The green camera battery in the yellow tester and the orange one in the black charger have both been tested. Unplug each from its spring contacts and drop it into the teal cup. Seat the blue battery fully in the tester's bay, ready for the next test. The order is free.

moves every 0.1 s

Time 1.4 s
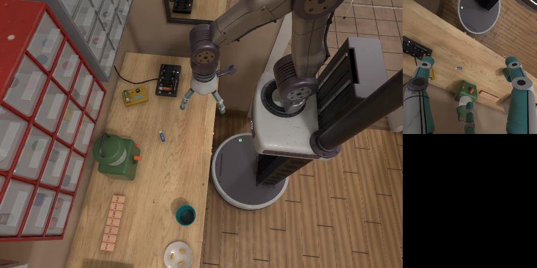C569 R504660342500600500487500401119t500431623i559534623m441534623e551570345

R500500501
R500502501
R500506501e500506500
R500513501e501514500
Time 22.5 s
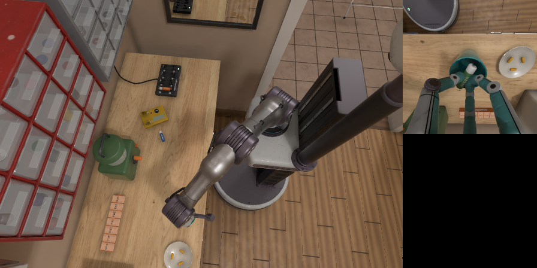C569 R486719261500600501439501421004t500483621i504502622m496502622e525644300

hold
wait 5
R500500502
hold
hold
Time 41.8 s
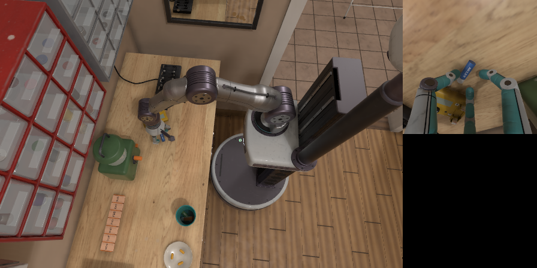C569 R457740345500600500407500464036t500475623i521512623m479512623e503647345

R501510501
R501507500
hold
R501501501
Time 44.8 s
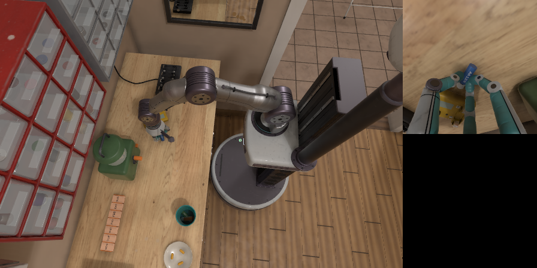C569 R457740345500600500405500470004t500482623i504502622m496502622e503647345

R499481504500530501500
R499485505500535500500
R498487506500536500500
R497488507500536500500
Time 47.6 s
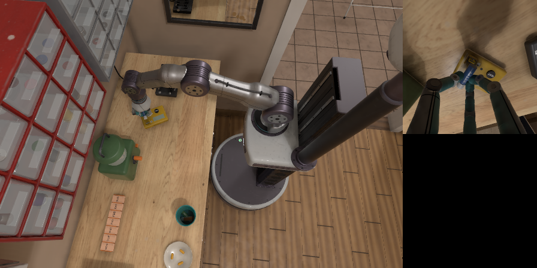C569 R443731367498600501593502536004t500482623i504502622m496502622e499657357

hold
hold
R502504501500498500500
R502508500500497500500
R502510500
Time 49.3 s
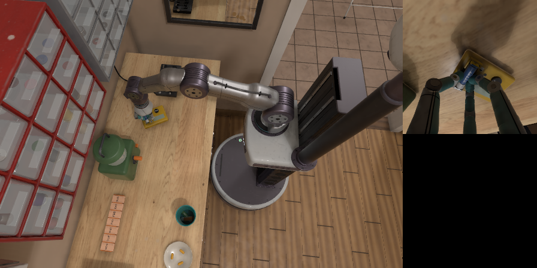C569 R444738366497600500592502539004t500482623i504502621m497502622e498659357

hold
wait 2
R502500501
hold
hold
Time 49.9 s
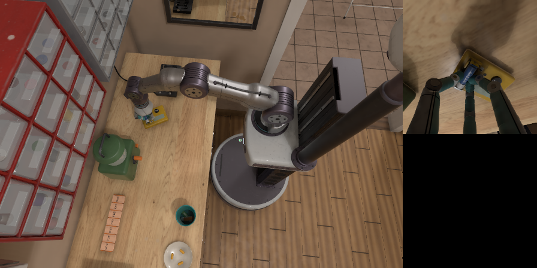C569 R444738366498600500592502539004t500482623i504502621m496502622e498659357

hold
Ri469482463m531482463
R500499500t500527484i476486475m524486475
R500498500t500513494i494497493m506497493
R499497500t500502500i509505501m491505501
R499495500t500501500i511506502m489506502
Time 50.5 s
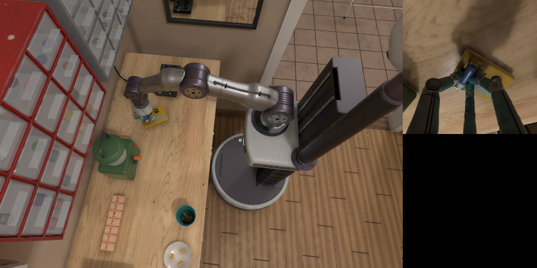C569 R444738366498600500592502539008t500481623i506503621m495503621e498659357

R499492500t500502500i510506503m490506503
R499491500t500502500i507504502m492504502
R500492500t500501500i503502501m497502501
R500495500i501500500m499500500
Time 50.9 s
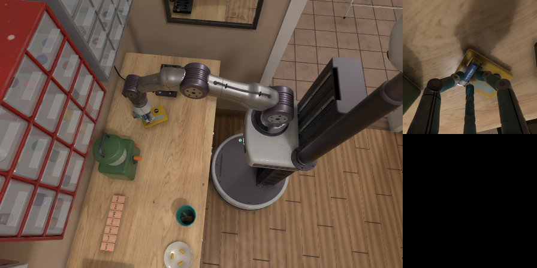C569 R443735365498600500592502539022t500483623i515509624m484509624e499659356

hold
hold
R501499501t500505500i495497500m505497500
hold
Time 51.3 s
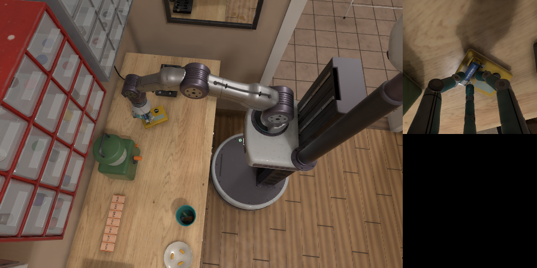C569 R443734365498600500592502539017t500486623i513508624m486508624e498659356

Rt500505500i495497500m505497500
Rt500505500i495497500m506497500
Rt500505500i495497500m505497500
Rt500505500i495497500m506497500
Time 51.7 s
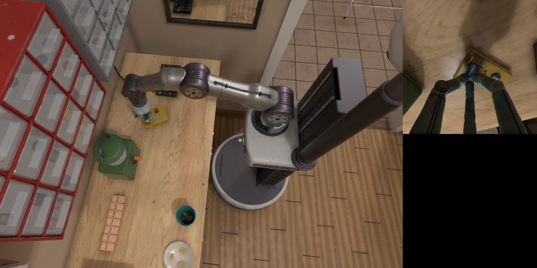C569 R443734365498600500592502539004t500492623i508504624m492504624e498659356

Rt500505500i494497499m506497499
Rt500503498i495497497m505497497
Rt500514492i482489487m518489487
R501502501t500509495i488493492m512493492
R501504501t500504498i495497497m506497497
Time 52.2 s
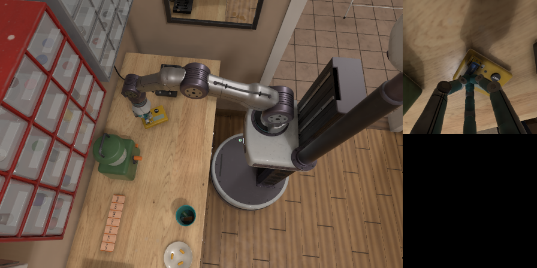C569 R443734365498600500592502539000t500495623i505503623m495503623e498659356

R501506501
R501505501m505497497
R501506501t500504498
R501505501
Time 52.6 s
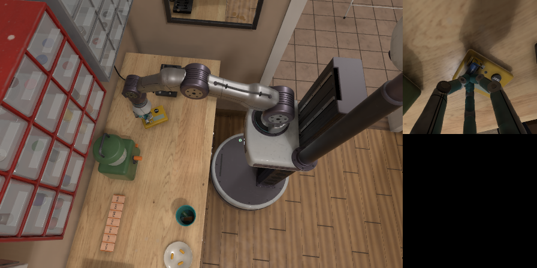C569 R443735365497600501592502539000t500494623i505503623m496503623e498659356

R501501501
R500498501t500506497i492495495m508496496
hold
R501498501t500507497i491495495m509495495
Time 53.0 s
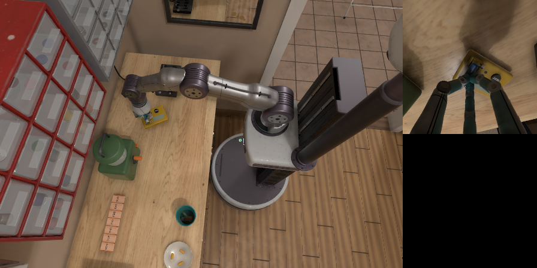C569 R443735365498600500592502539000t500494623i505503623m495503623e498659356

Rt500508496i489494494m511494494
Rt500509496i488493494m512493493
Rt500510495i487493492m513493492
R502495501500493502500t500507496i490494493m510494493
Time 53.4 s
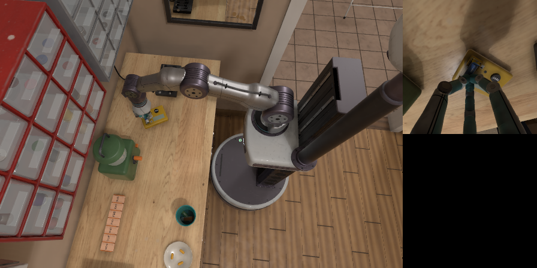C569 R443735365497600500592502539000t500495623i505503624m495503624e498659356

R504488501501481505500t500497498i501500497m500500497
R507483502503470507500t500485500i512507500m488507500
R509483502504466508500t500482500i516509500m484509500
R510486503505465508500t500485501
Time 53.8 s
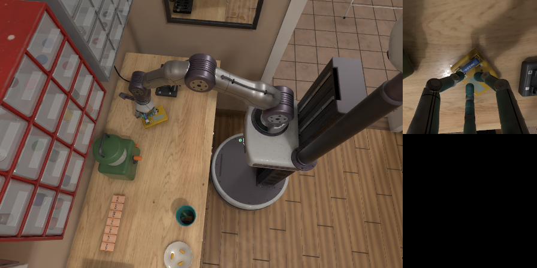C569 R445729366487599502569507572024t500480623i515509623m485509623e503648356

R511488503506466507500m491505500
R512490504507466507500
R512491504508467507500i502501500
R514492504509467507500
